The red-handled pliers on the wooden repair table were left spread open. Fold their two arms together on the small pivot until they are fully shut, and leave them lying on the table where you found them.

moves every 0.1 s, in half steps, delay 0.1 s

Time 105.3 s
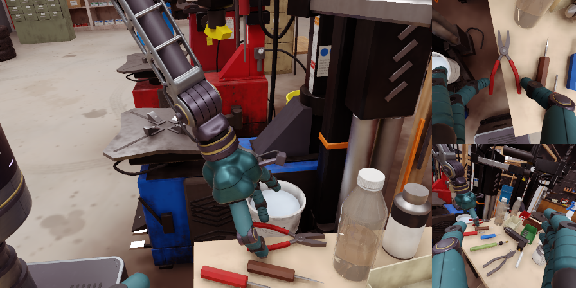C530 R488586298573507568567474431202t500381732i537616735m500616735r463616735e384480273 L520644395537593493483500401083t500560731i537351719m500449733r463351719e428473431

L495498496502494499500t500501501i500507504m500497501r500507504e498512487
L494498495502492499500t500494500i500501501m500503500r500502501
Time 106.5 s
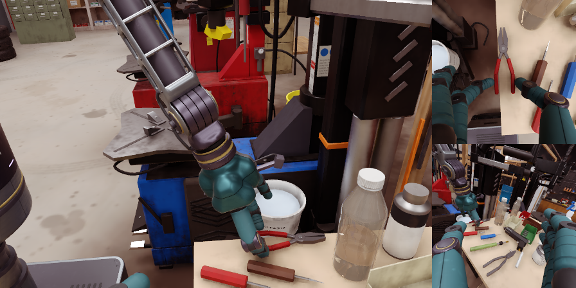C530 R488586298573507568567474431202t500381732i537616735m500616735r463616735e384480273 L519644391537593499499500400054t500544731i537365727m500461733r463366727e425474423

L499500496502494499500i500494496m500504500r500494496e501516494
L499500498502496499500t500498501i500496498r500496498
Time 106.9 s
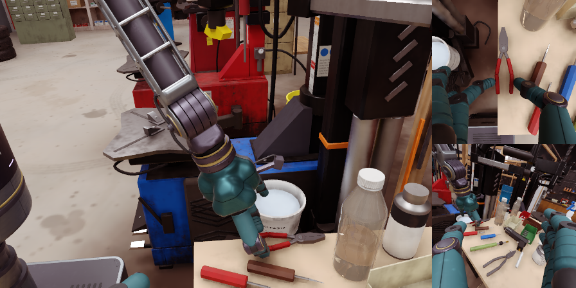C530 R488586298573507568567474431202t500381732i537616735m500616735r463616735e384480273 L518644390537593501503500400048t500540730i537357722m500464733r463357722e424475422

L499500503t500498500m500504499
Lt500497500i500499499m500505499
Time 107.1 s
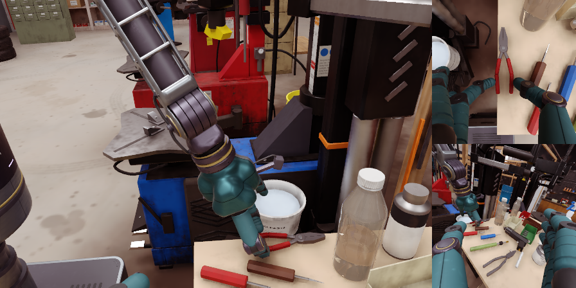C530 R488586298573507568567474431202t500381732i537616735m500616735r463616735e384480273 L518644390537593501503500400047t500539731i537355721m500464734r463355722e424475421

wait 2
Li500501500
Lt500497500
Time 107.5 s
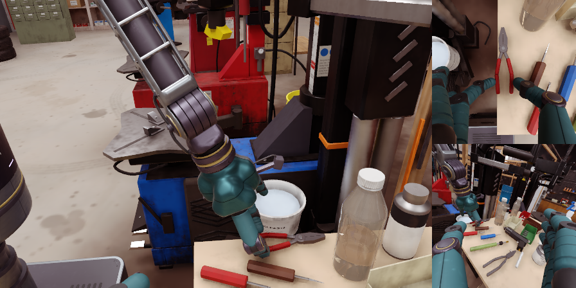C530 R488586298573507568567474431202t500381732i537616735m500616735r463616735e384480273 L518644390537593501503500400046t500539731i537355721m500465733r463355721e424475421

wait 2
L498500504t500498500m500503500
L498498504t500500499m500501500
Lt500501500m500499500
L499496503t500502500m500498500
L499494503t500502500m500497500
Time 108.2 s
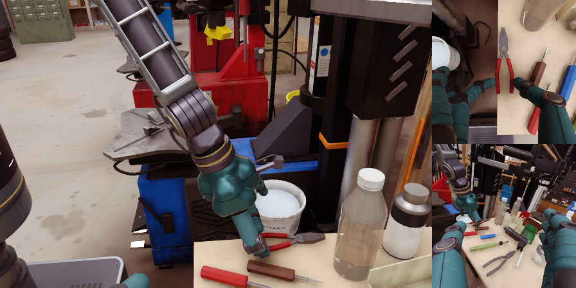C530 R488586298573507568567474431202t500381732i537616735m500616735r463616735e384480273 L518644390537593502503500400046t500539731i537355721m500465734r463355721e424475421

L498490504t500503500m500497500
L496476505t500509500i500494496m500492500r500494496
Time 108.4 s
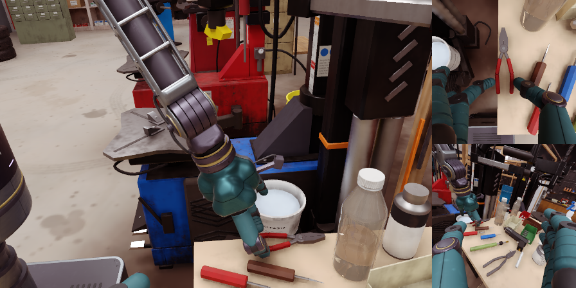C530 R488586298573507568567474431202t500381732i537616735m500616735r463616735e384479273 L518644390537593502504501400049t500540731i537355721m500463734r463355721e424475421

L493458507t500513500i500487491m500487500r500488491
L482436510i500485489m500488501r500486489
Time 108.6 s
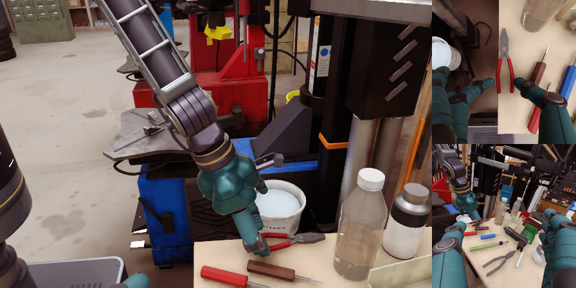C530 R488586298573507568567474431202t500381732i537616735m500616735r463616735e384479273 L518642391537593502504501400054t500543731i537354721m500461734r463354721e424473421

L474420511t500507501i500488491r500488491
L462412509i500493494r500492494e476426514
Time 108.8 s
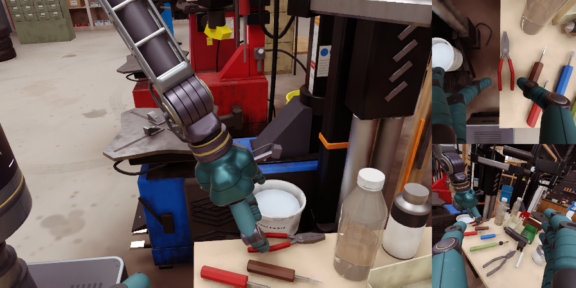C530 R488586298573507568567474431202t500381732i537616735m500616735r463616735e384480273 L518638391538593502504501400068t500550731i537347716m500454734r463347716e422467422

L456412506i500496496r500496496e470426513
L460428506i500498498m500499500e475442513
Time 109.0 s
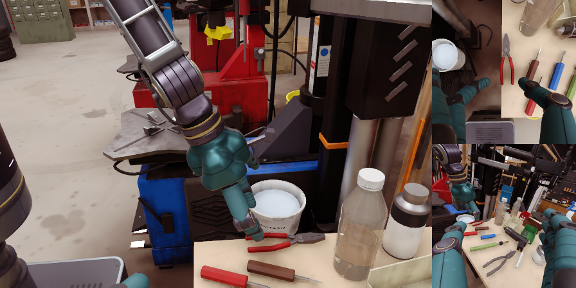C530 R488586298573507568568474431202t500381732i537616735m500616735r463616735e384480272 L513627392538592501503500400076t500554732i537338709m500449735r463337708e418457423

L467450506e485464513
L483474504i500499499r500498499e498488511
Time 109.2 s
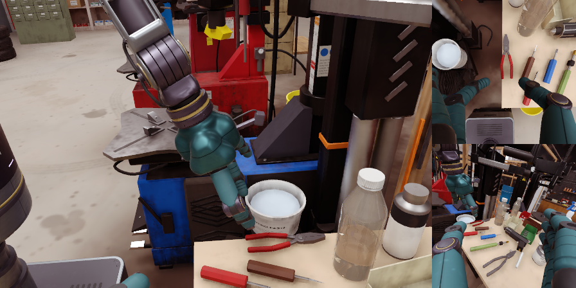C530 R488586298573507569568474431202t500381732i537616735m500616735r463616735e384480272 L509619393539592501503500400077t500554732i537337707m500449735r463338708e414449423

L494490502e508504509
Le510510508
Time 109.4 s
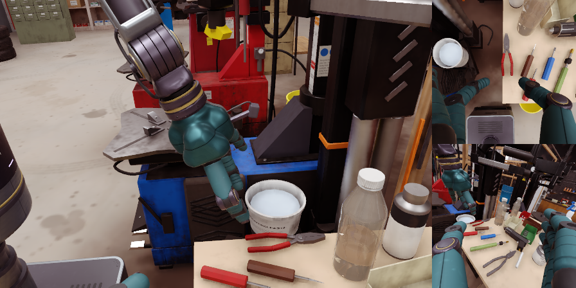C530 R488586298573507568568474431202t500381732i537616735m500616735r463616735e384480273 L507616393538592502503500400078t500554732i537336707m500449735r463336706e412446424

hold
hold
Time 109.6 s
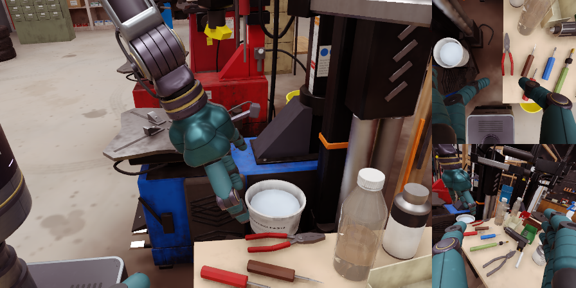C530 R488586298573507568567474431202t500381732i537616735m500616735r463616735e384480273 L507616393538593502504501400078t500554732i537336707m500449735r463335706e413446424

hold
L497494502
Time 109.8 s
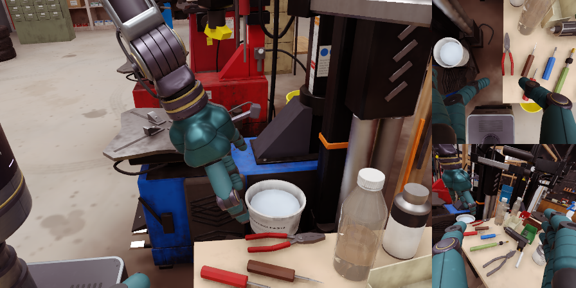C530 R488586298573507568567474431202t500381732i537616735m500616735r463616735e384480273 L507616393537593502504501400078t500554732i537336707m500449735r463336707e413446425

L495492503
hold
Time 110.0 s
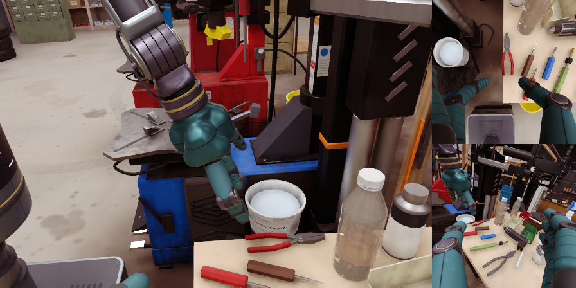C530 R488586298573507568567474431202t500381732i537616735m500616735r463616735e384479273 L507616393537593502504501400078t500554732i537336707m500449735r463336707e413446425

L497494502
hold
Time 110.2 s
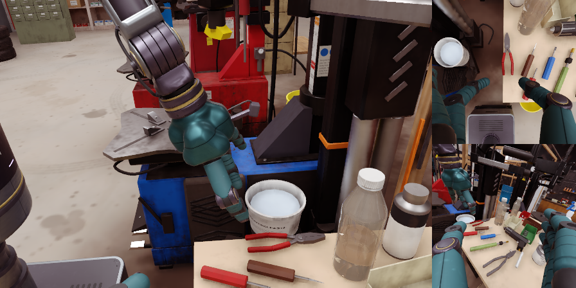C530 R488586298573507568567474431202t500381732i537616735m500616735r463616735e384480273 L506615393537593502504501400078t500554732i537336707m500449735r463336707e413446425

hold
hold
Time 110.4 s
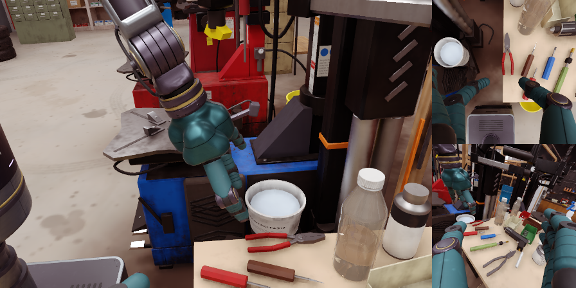C530 R488586298573507568567474431202t500381732i537616735m500616735r463616735e384480273 L506615393537593502504501400078t500554732i537336707m500449735r463336707e413446425

hold
hold
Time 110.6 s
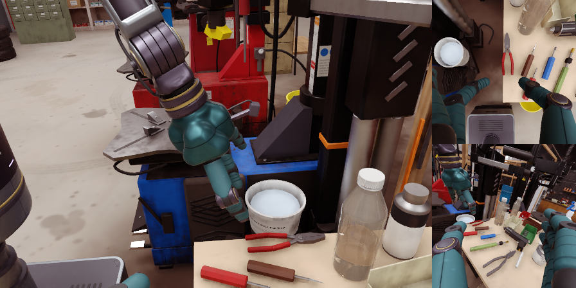C530 R488586298573507568567474431202t500381732i537616735m500616735r463616735e384480273 L506615393537593502504501400078t500554732i537336707m500449735r463336707e413446425

hold
hold
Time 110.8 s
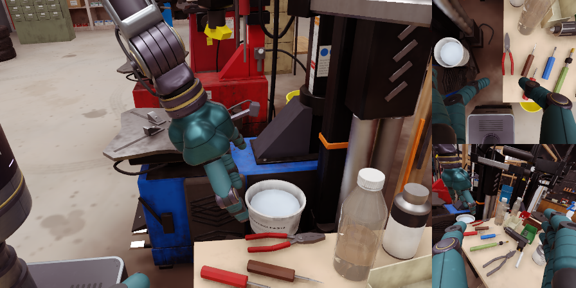C530 R488586298573507568567474431202t500381732i537616735m500616735r463616735e384480273 L506615393537593502504501400078t500554732i537336707m500449735r463336707e413446425

hold
hold
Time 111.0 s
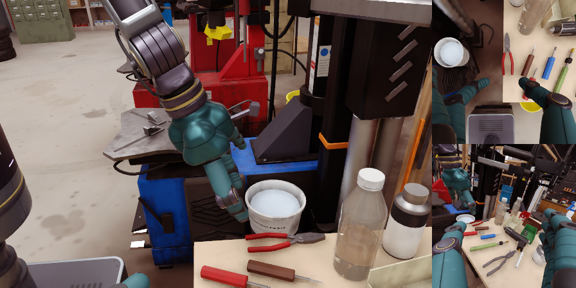C530 R488586298573507568567474431202t500381732i537616735m500616735r463616735e384480273 L506615393537593502504501400078t500554732i537336707m500449735r463336707e413446425

done
